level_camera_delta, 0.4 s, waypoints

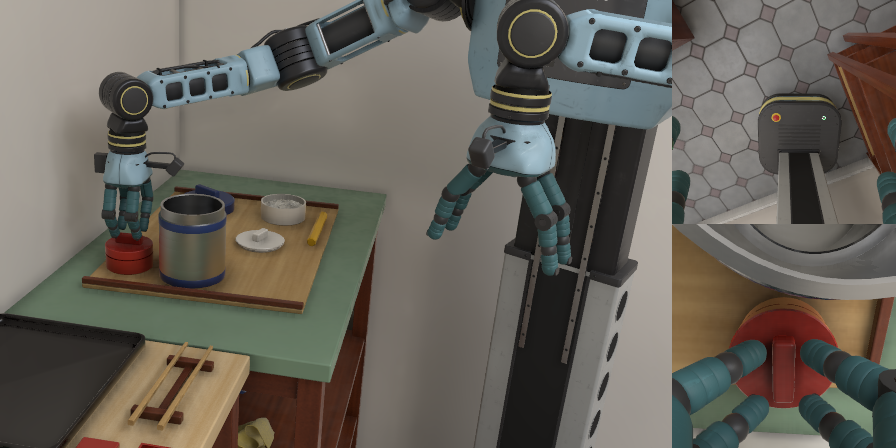R -311 495 1198, 0 100 0, -8 0 -100, 18, tips 19 -17 131, 19 17 131, -19 17 131, -19 -17 131. L 196 303 765, 0 100 0, -81 0 58, 112, tips 19 66 131, 19 -66 131, -19 -66 131, -19 66 131. Base. Camera 1435, 3 36 93, 100 -7 0

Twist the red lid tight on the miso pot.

R500513500500500500482t500506500i500492500m500492500r500501500 L500500500500500500500 B500500500
